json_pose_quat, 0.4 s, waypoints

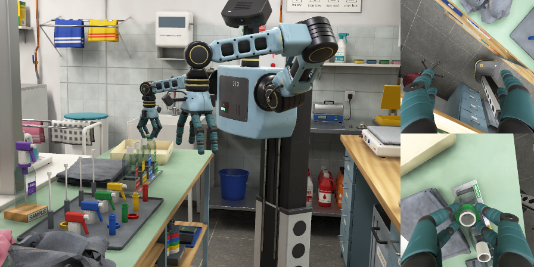R 133 -749 190, -2 -1 -100, -57 82 0, 25, tips 19 -20 131, 19 21 131, -19 21 131, -19 -21 131. L 428 367 363, 0 0 -100, 0 -100 0, 112, tips 19 66 131, 19 -66 131, -19 -66 131, -19 66 131. Base. Camera 979 1504 599, -44 -88 -16, -90 44 2
{"right": {"position": [0.133, -0.749, 0.190], "rotation": [0.009, 0.300, -0.954, 0.001], "gripper": 0.025, "thumb": [0.019, -0.020, 0.131], "index": [0.019, 0.021, 0.131], "middle": [-0.019, 0.021, 0.131], "ring": [-0.019, -0.021, 0.131]}, "left": {"position": [0.428, 0.367, 0.363], "rotation": [0.000, 1.000, 0.000, -0.001], "gripper": 0.112, "thumb": [0.019, 0.066, 0.131], "index": [0.019, -0.066, 0.131], "middle": [-0.019, -0.066, 0.131], "ring": [-0.019, 0.066, 0.131]}, "base": [0.000, 0.000, 0.000]}

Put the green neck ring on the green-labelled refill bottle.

{"right": {"position": [0.134, -0.748, 0.180], "rotation": [0.008, 0.298, -0.955, 0.000], "gripper": 0.009, "thumb": [0.019, -0.018, 0.131], "index": [0.019, 0.016, 0.129], "middle": [-0.019, 0.015, 0.130], "ring": [-0.019, -0.015, 0.130]}, "left": {"position": [0.429, 0.367, 0.362]}}
